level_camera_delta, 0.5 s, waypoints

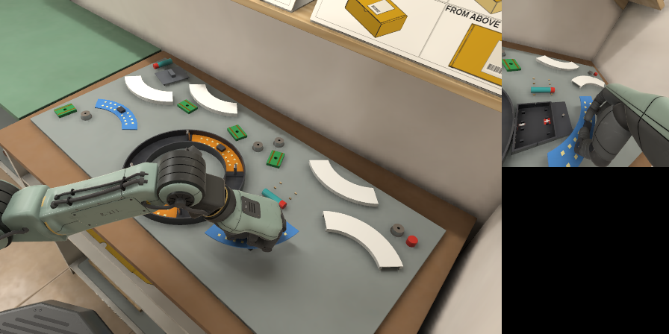R 39 674 452, 0 100 10, 100 0 7, 7, tips 23 37 129, 24 72 131, 8 54 76, -14 52 68. Base. Camera 1510, 4 72 69, 100 -5 0

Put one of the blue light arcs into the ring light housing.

R443500607509433504493t501510496i501491496m500500500r500500500 B500500500
